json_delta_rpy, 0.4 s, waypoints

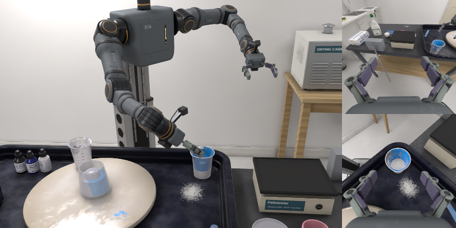R 617 -233 148, 1 69 -72, 100 -1 0, 106. L 552 250 276, 78 -53 -34, -57 -82 -2, 106. Camera 1354 -898 748, -71 56 -43, 63 77 -3

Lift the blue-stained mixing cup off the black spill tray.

{"right": {"position": {"x": -0.1, "y": -0.1, "z": 0.2}}, "left": {"position": {"x": -20.7, "y": -45.1, "z": 19.2}, "rotation": {"roll": -3.4, "pitch": -2.2, "yaw": -8.7}}}
